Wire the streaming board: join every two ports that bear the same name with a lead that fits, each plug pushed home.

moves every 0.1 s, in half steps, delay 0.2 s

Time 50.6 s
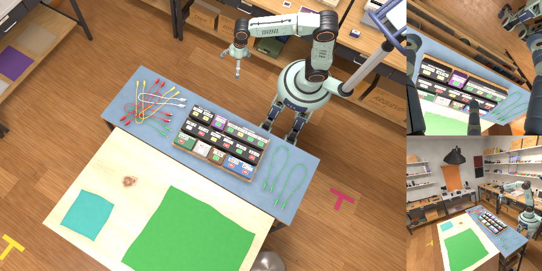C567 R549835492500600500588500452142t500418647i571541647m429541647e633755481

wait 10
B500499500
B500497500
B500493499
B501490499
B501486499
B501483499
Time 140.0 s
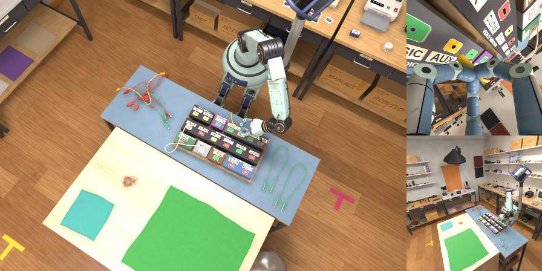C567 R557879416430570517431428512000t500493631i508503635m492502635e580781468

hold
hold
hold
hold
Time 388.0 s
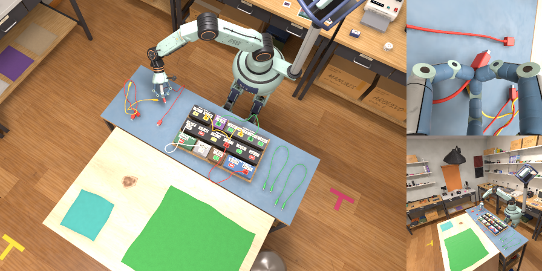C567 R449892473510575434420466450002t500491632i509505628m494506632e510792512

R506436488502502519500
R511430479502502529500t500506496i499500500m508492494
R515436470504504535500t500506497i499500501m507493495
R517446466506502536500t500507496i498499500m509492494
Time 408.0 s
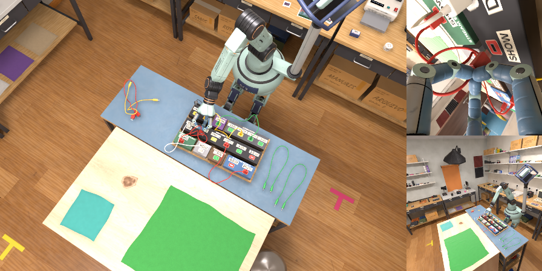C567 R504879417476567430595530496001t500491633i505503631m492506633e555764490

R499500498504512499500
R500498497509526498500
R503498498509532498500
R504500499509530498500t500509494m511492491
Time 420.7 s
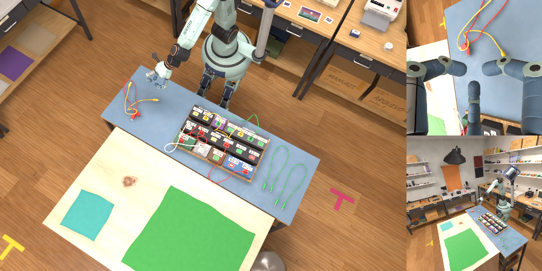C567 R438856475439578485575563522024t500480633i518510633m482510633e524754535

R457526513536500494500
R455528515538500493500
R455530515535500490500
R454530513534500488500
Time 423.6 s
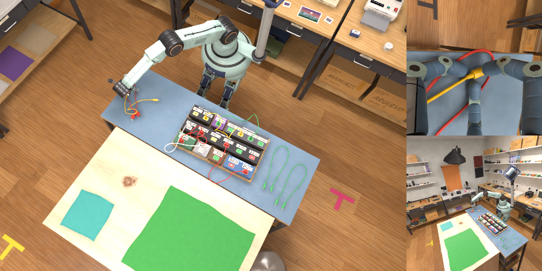C567 R395902498491582557580471553024t500481632i518510633m483511633e466811502

Ri495497500
Rt500504501i495497500m504495500
Ri495497500
Rt500504500i495497499m504495499
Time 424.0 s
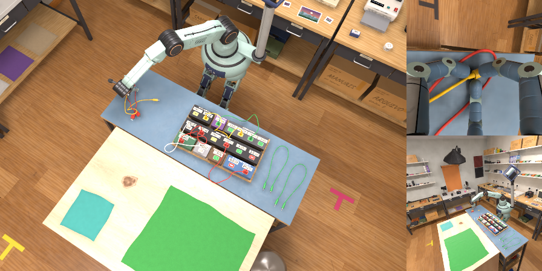C567 R395902497491582557580472553015t500485632i513507633m486511633e466811502

Rt500505500i499500499m500498499
hold
Rt500503498i493497496m505495496
hold
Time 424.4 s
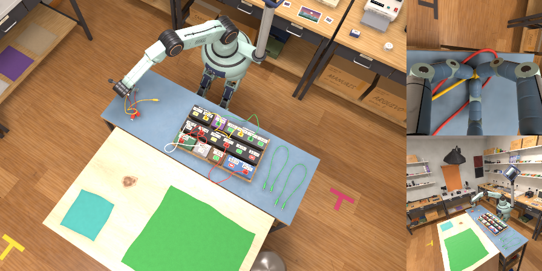C567 R395902497492582557580471553010t500489633i512505633m488509633e466811502

R501508504i492496496m506494496
R500500503t500503497m507494496
R500490503i492498496m508494495
R500480503t500504497i492498496m509493494
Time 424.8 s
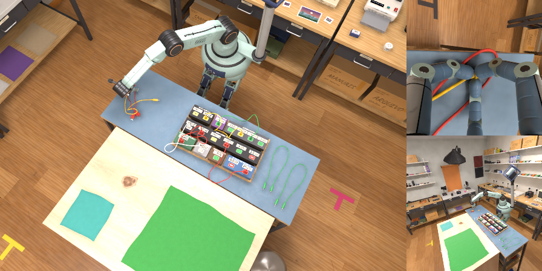C567 R395902498492582557580471553008t500490632i510503632m487509633e465811502

R500472500t500505496m510493493
R500464500t500505497i494497496m506496496
R500464500i493497496m506496496
R500476500t500503502i498500503m502499503
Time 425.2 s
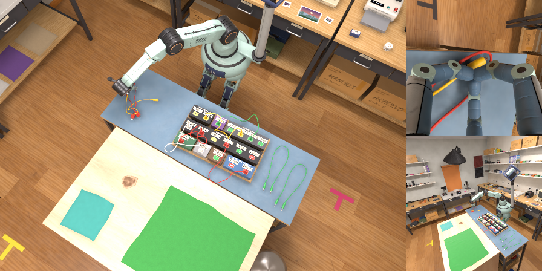C567 R395897498492582557580471553000t500492631i506503630m492504630e466809503

hold
Rt500504501i497499501m503498501
Rt500503497i496498497m504498497
R502512499t500501497i498499497m502499497
R502528499t500494498i504502498m496502498
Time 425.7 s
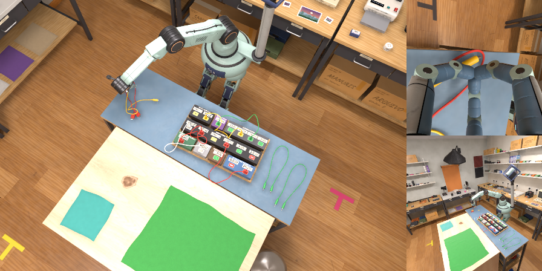C567 R395893498491582557580471553000t500493634i506504634m493505634e467806503

R502522493t500489499i510506499m491505499
R503498485497500500500t500489500i510506500m491505500
R504474479m493504501
R503458478500500500500
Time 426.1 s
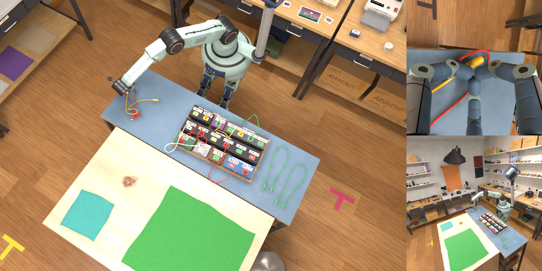C567 R396897497492581557580471553008t500487632i510505632m490506632e467808503

R501466482
R501486492
hold
hold
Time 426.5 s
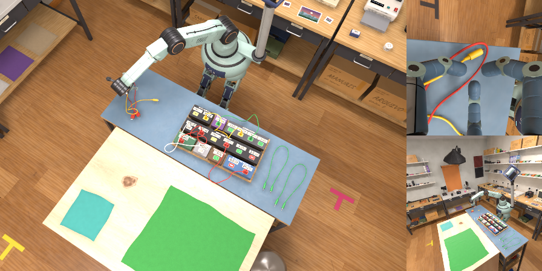C567 R396890493492582557580471553023t500480633i517510632m483510633e468807502

R497500502500502500500
R494504505500506500500
R493512508500508500500
R495518509500506500500
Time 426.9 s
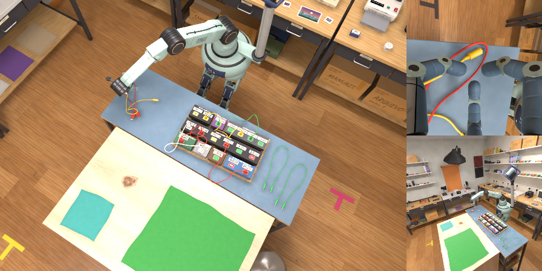C567 R396890493492582557580471553023t500480633i517510632m483510633e468807502

R497512505
hold
hold
R501518530i501501500m499500500
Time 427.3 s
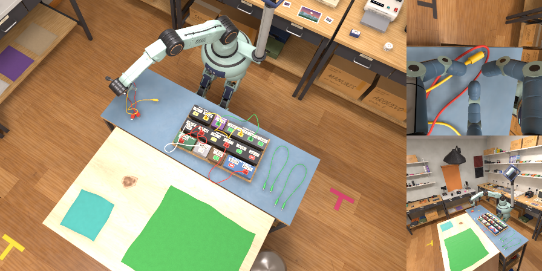C567 R395893494494582557582471550023t500480633i517510632m483510633e466810502

R500536558502502499500
R499538551
R501532524
R502524509
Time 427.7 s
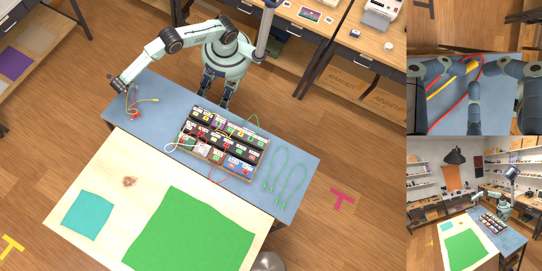C567 R395897502495582558582470549024t500480633i517510632m482510633e465809504

R500516500
R499506488t500499500
R497504477
R497504470
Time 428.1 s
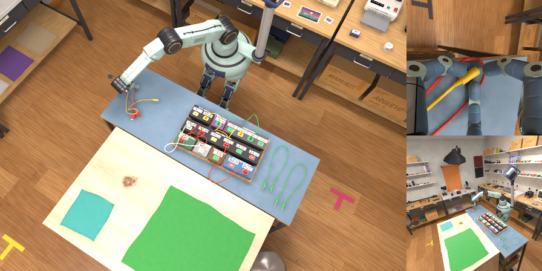C567 R395902503495582558582470549024t500481632i518511632m483511632e464810505

R498504471
R498504481
Rt500498502m498498501
Rt500497502
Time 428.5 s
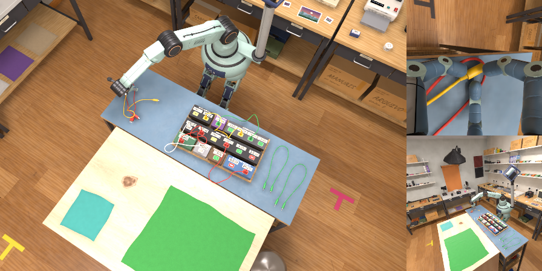C567 R394902498495582558582471549024t500481632i518511632m484511632e464813503

Rm497498501
R501504494500502500500
R496506485501514502500m497497501
R491508476501524502500
R492508481500518500500t500497501
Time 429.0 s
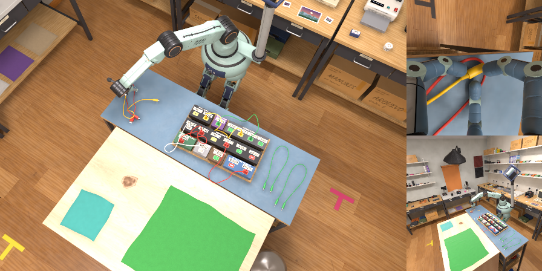C567 R394902498495582557582471548024t500480632i518511632m483511633e464814503

Rt500496502m496497500
hold
hold
Rm495497501
